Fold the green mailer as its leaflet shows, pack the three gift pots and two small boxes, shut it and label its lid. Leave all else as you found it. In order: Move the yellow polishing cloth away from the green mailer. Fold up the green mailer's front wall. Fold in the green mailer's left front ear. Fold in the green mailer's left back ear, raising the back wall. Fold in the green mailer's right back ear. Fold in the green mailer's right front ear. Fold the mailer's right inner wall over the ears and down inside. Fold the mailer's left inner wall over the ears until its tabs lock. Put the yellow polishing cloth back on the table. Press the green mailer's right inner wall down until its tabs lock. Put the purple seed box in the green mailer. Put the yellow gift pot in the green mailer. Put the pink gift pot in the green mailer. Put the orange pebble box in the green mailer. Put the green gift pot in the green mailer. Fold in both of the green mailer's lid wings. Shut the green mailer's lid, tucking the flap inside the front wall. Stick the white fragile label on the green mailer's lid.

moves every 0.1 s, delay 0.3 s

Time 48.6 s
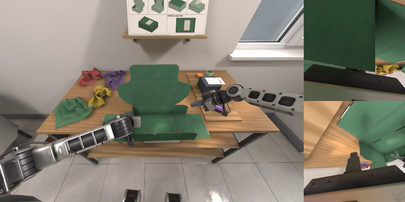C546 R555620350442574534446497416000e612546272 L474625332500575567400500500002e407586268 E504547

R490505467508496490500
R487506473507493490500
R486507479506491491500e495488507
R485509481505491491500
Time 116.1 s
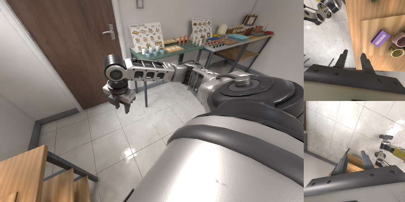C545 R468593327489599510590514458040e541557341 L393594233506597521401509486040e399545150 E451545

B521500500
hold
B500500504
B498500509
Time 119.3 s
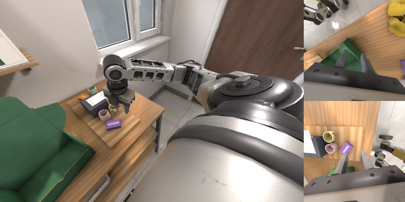C544 R467593327490599510590514459040e540557341 L393594233505597522401509485040e399545149 E451545

B500500574
B500500571
B500500568
B500500564
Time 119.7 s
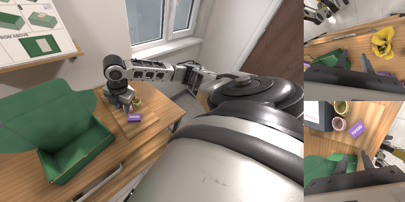C544 R467593327490599510590514459040e540557341 L393594233505597522401509485040e399545149 E451545

B500500560
B500500555
B500500550
B500500545
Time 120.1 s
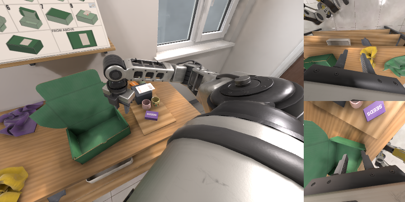C544 R467593327490599510590514459040e541557341 L393594233505597522401509485040e399545149 E451545

L500500501 B500500540
B500500535
R501500500500501500500 B500500529
B500500523
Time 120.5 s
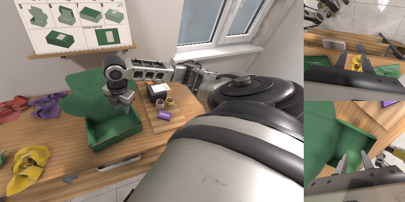C544 R467593327490599510590514459040e542557341 L393594233506597522401509485040e398545151 E451545

B500500517
R501500501 L500500501 B500500512
hold
hold
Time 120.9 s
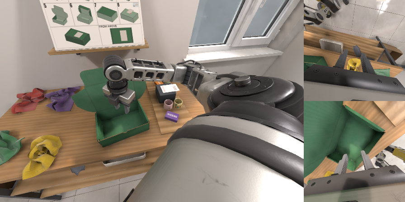C544 R468593327490599510590514458040e541557341 L393594233505597522401509485040e399545150 E451545

hold
hold
R525502506499517499500
R550503513497534498534
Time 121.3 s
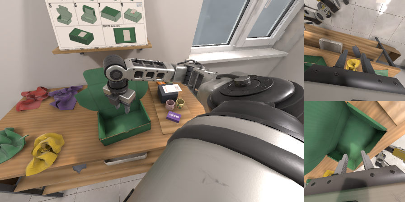C544 R468593328490599510590514458040e541557341 L393594233505597522401509485040e398546150 E451545

R561505515497541498500
R559507515496541499500
R558509514496540499500
R558511514496540499500
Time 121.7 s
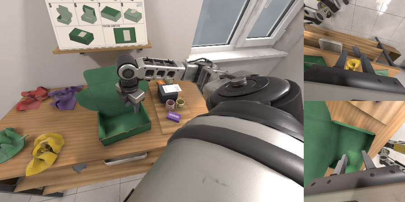C544 R485595332495599510567511426074e557552339 L393594233505597522401509485040e398546150 E451545

R558513513496540500500
R557514514496539500500
R556516514497539501500
R552519513497537502500e520458474
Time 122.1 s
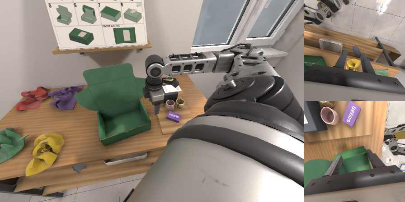C544 R510600337501600505513505401074e580533330 L393594233506597522401509485040e398546150 E451545

R539528510498528502500e508482487
R524535507499517501500
R511526503499507500500
hold
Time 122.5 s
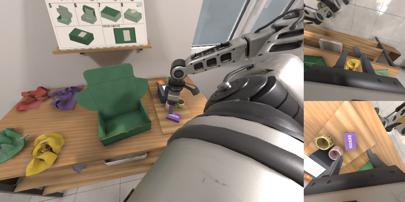C544 R532611342500600501460500409074e588516321 L393594233505597522401509485040e398546150 E451545

R500500499
hold
R500503500
R500518500
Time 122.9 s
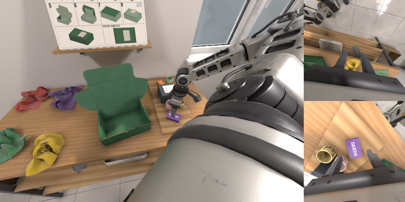C544 R534615343500600500456500410074e588517322 L393594233505597522401509485040e398546150 E451545

R500533500
R500535500
R500528501
R501516500
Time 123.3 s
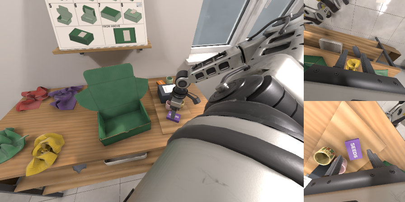C544 R534622343500600500457500410074e586521324 L393594233505597522401509485040e399546150 E451545

hold
R500500500
R500500500500500500472
hold
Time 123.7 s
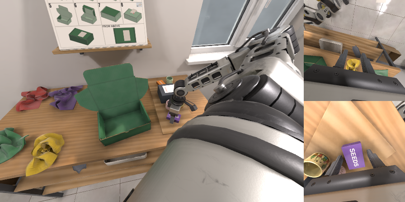C544 R534630343500600500457500410074e585526326 L393594233505597522401509485040e398546150 E451545

hold
hold
hold
R499500500500500500496
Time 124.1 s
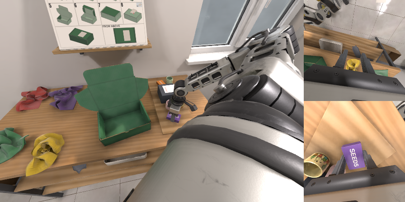C544 R534630343500600500457500410049e585526326 L393594233505597522401509485040e399546150 E451545

R499498500
R500488500
R500476500
R500464500
R500459500
R500472500
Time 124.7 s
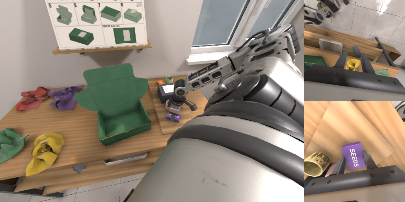C545 R534627343500600500457500410049e586523325 L393594233505597522401509485040e399546150 E451545

hold
hold
hold
R484484496500495500500
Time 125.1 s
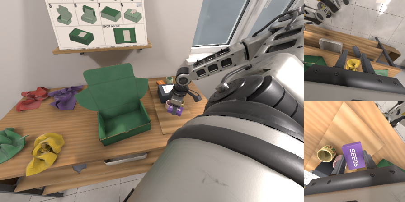C544 R534614343500600500457500410049e588516321 L393594233505597522401509485040e398546150 E451545

R467469491500490500500
R450473487500485499500
R439487484500482500500
R434495484500480500500
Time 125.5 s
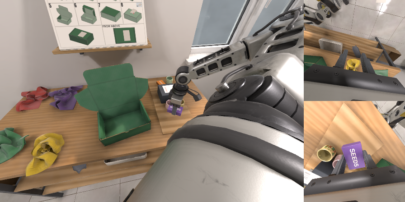C544 R529609342499600500461500408049e587518322 L393594233505597522401509485040e398546150 E451545

R433498483500480500500e447569528
R433499483500480500500e436560522
R433500483501480500500
R433503482500480501500
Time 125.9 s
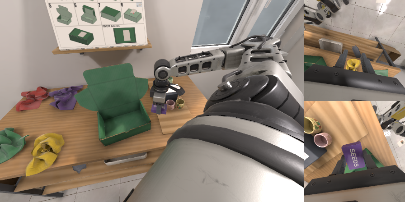C545 R504604335500600500487500401049e572544334 L393594233505598522401509485040e398546150 E451545

R433505482500480501500
R435509482500481501500
R441515484500482501500
R462530489500488501500
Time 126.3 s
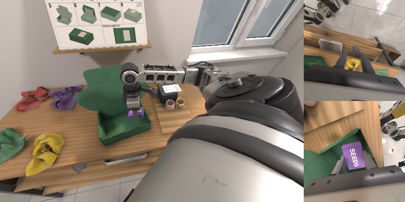C544 R475604329500600500517500401049e542561339 L393594233505598522401509485040e398546150 E451545

R484542495
R498546499500499501500
R501542501
R501533500
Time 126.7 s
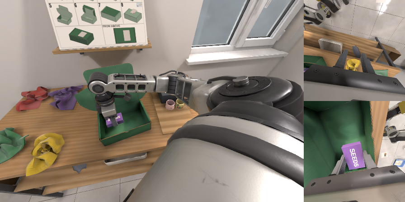C544 R454616323500600500537500407049e525568335 L393594233505597522401509485040e399546150 E451545

R500523500
R500512500
hold
hold
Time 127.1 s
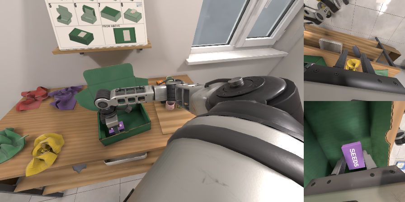C544 R454630323500600500538500407049e526573332 L393594233505597522401509485040e398546150 E451545

R501500500
R501500500500500500514
R500500500500500500511
hold
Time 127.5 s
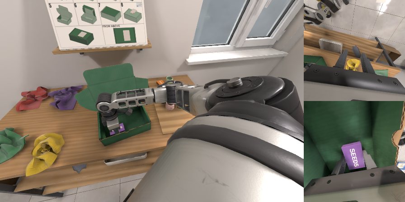C544 R454631323500600500538500407051e526573332 L393594233505597522401509485040e399546150 E451545

R500500500
R500497500
R500484500
R500468500
R501452501500501500500
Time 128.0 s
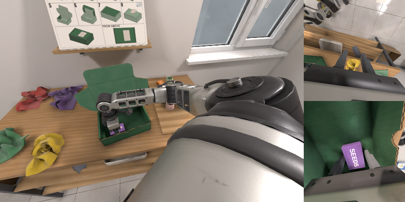C544 R454631323500600500538500407060e526573332 L393594233505597522401509485040e399546150 E451545

R505444502500504500500
R523454510500515501500e520481513
R542470518499527502464
R555484524499535502500
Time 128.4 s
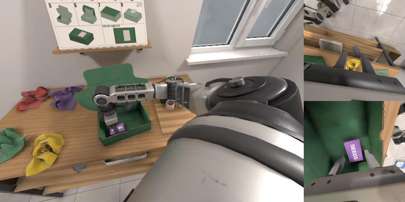C544 R455616324499600500537500407060e526567336 L393594233505597522401509485040e399546150 E451545

R559491526499538502500
R560495526500538502500
R560495526501538503500
R559496526501538503500
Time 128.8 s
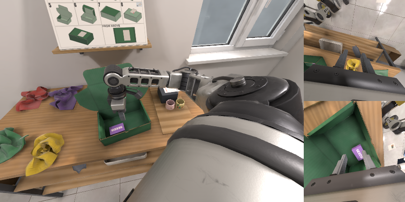C545 R473604331496600500497500400024e550560338 L393594233506597522401509485040e398545150 E451545

R559497527501538502500
R560498527502539502500
R561498527502539502500
R561499527502538501500e523439472
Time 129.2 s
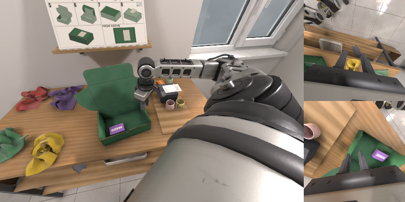C544 R502602343493600505437500422024e577539332 L393594233506597522401509485040e398545150 E451545

R561500528503538501500e516454473
R561502528503538501500
R561504527503538500500
R553513522503533500500
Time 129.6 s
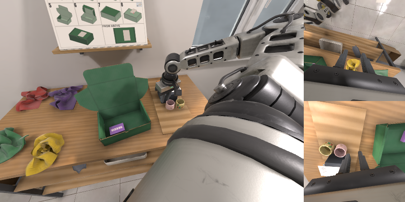C544 R525601353495599511408500462024e588513321 L393594233506597522401509485040e399545150 E451545

R541519517502525499500
R524515510501514499500
hold
hold
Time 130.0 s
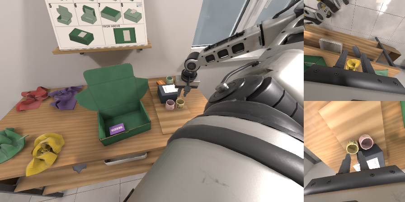C544 R549605363502599516401500513024e589507316 L393594233506597522401509485040e398546150 E451545

hold
R501518501
R502534502
R502537501
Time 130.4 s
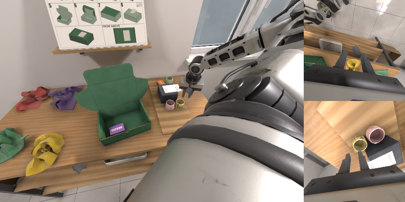C544 R553608365504599517402500521024e589507316 L393594233505597522401509485040e399546150 E451545

R501529501
R500516500
hold
hold
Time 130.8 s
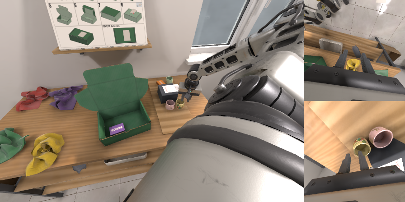C544 R553622365504599517402500521024e587515322 L393594233505597522401509485040e398546150 E451545

R500500500500500500476
R500500500
hold
hold
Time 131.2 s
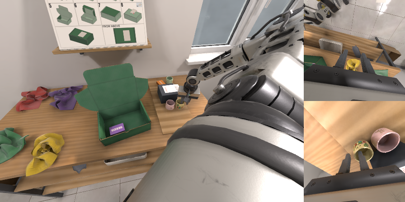C544 R553623365504599517402500521019e587516322 L393594233505597522401509485040e399546150 E451545

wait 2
R500498500
R500488500
R500476500
R500464500
R500459500
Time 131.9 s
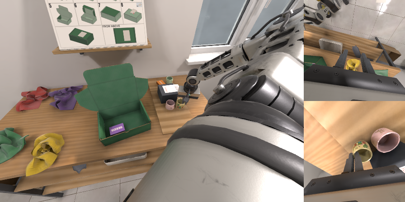C545 R553621365504599517402500521005e587515321 L393594233505597522401509485040e398546150 E451545

R500472500
hold
hold
hold
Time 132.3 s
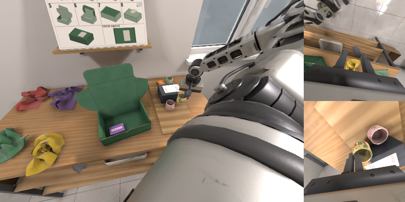C544 R554607365504598517402500521005e589506316 L393594233505597522401509485040e399546150 E451545

R485484496500497500500
R467470492500492500500
R451474488500488500500
R441488486500486500500
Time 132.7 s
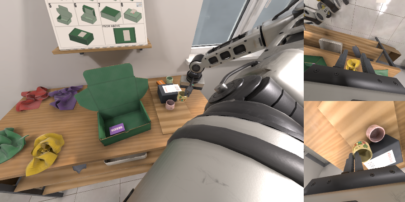C544 R553606365504599517402500520005e589505315 L393594233505597522401509485040e398546150 E451545

R436496485500485500500
R435497485500485501500
R435497485500485501500
R435498485500485500500
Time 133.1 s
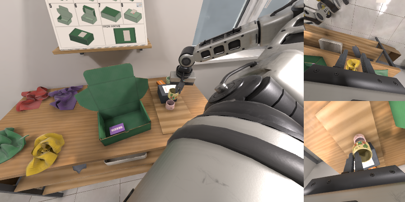C545 R527597359501599517400501499005e587514322 L393594233505598522401509485040e398546150 E451545

R435500485500485500500e455577524
R435501484500485500500e443562519
R435501483500484500500
R435503483500484500500
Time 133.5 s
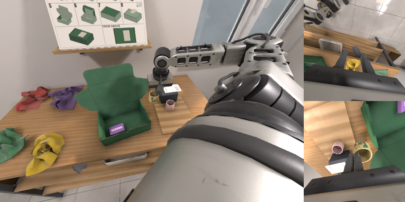C545 R500596353496599516403500477005e573545334 L393594233505598522401509485040e398546150 E451545

R435504484500485501500
R436505484500485501500
R439511484500485501500
R446518486500487501500
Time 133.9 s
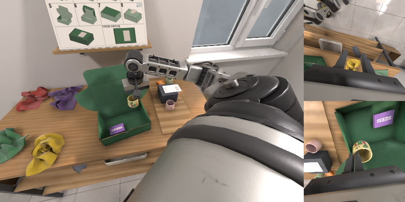C544 R475597348493599515409501458005e545561338 L393594233505598522401509485040e398546150 E451545

R466531491500492501500
R487542497
R499544500
R501539500
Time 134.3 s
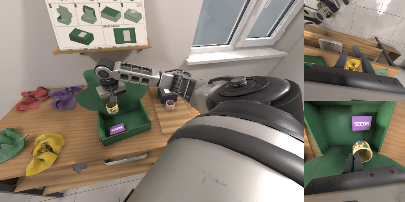C544 R450605342490599514420500440005e526567336 L393594233505597522401509485040e399546150 E451545

R501530499
R501522500
R501512500
hold
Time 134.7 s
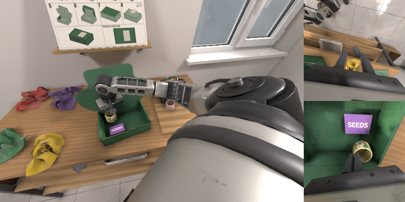C544 R449620342490599514420500440005e527573333 L393594233505597522401509485040e399546150 E451545

hold
hold
R500501500500500500514
R500501500500500500509
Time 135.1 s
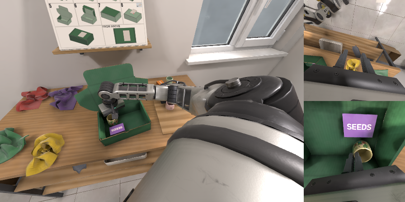C544 R449624342489598514420500440005e527574332 L393594233505597522401509485040e399546150 E451545

hold
hold
R500496500
R500482500e499492506
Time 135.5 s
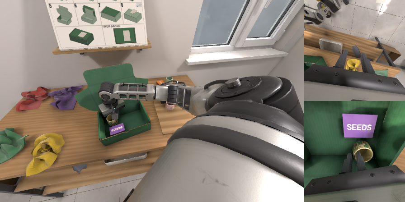C544 R449625342489598514420500440014e527574332 L393594233505597522401509485040e399546150 E451545

R502466501e500486510
R512456504500502500500
R525454508500505500510
R544467512500509499500
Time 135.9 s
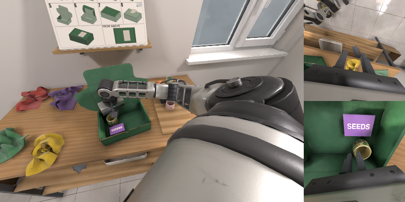C544 R450617342489598514420500440014e527570334 L393594233506597522401509485040e399546150 E451545

R559483516500512499500
R567493519500513500500
R568496519500513500500
R568497519500513499500
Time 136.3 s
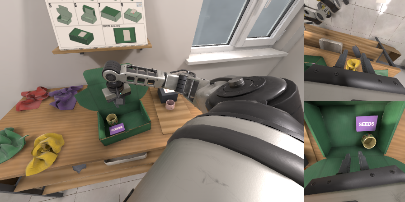C544 R467603346491598515413500450024e542564338 L393594233506597522401509485040e399545150 E451545

R567498518499513499500
R567499518499513500500
R567500518500513500500
R567501519500513499500e531421477
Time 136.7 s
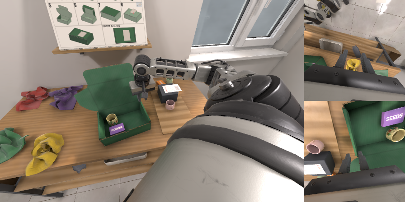C544 R499601354494598516405500470024e570549334 L393594233506597522401509485040e398545150 E451545

R566504518500513499500e520434475
R558513517500512500500
R546520513500509500500
R526515507500505500500
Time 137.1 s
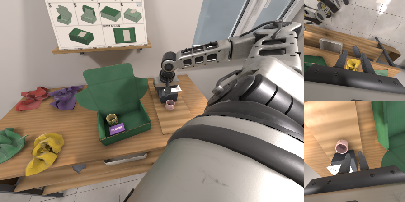C544 R524602361498599517401500486024e585517325 L393594233506597522401509485040e399545150 E451545

R509505503
hold
hold
hold
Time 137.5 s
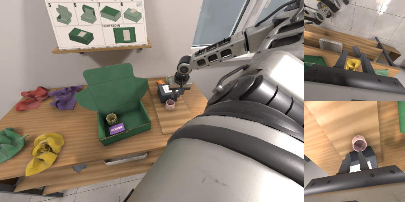C544 R537608364499598517400500495024e586512322 L393594233505597522401509485040e399545150 E451545

hold
R500518500
R500535501
R500538501
R500528501
R500515500
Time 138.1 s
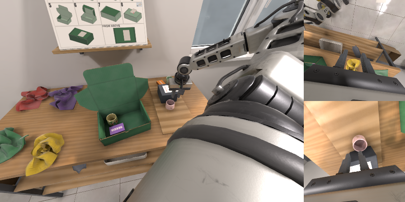C544 R537613364499599517400500495024e585517324 L393594233505597522401509485040e399546150 E451545

hold
hold
R500500500500500500476
hold
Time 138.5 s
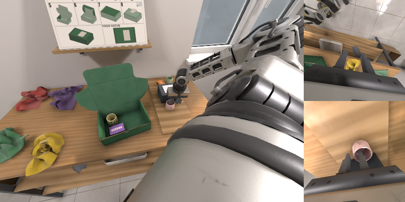C544 R537623365499598517400500495024e584522326 L393594233505597522401509485040e398545150 E451545

hold
hold
hold
hold
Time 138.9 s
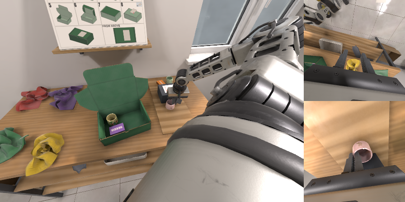C544 R537623365499598517400500495005e584522326 L393594233505597522401509485040e398545150 E451545

R500498500
R500488500
R500476500
R500464500
R499459500
R500472500
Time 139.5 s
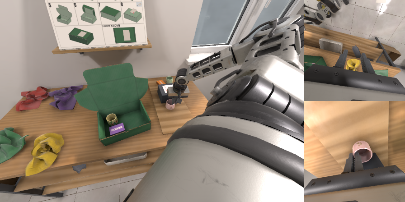C545 R537619364499598517400500495005e585518325 L393594233505597522401509485040e398545150 E451545

R500490500
hold
hold
R486484497500497500500
